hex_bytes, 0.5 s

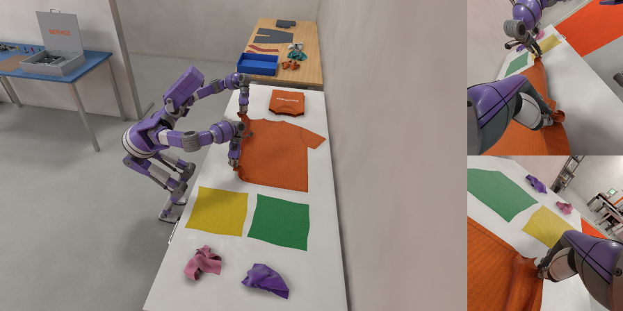R 32 1079 1156, 0 100 0, -19 0 -98, 0, tips 15 40 125, 22 52 126, 2 48 125, -12 47 122. L 72 998 1597, -1 100 0, 1 0 100, 0, tips 15 -36 125, 21 -50 125, 4 -51 125, -12 -47 122. Base. Camera 1956, 1 66 75, 100 -2 0

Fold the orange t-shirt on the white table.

9458027B3800800800FFF80080080080080080080080080080080080053C785751800800800FFF800800800800800800800800800800800800800800800
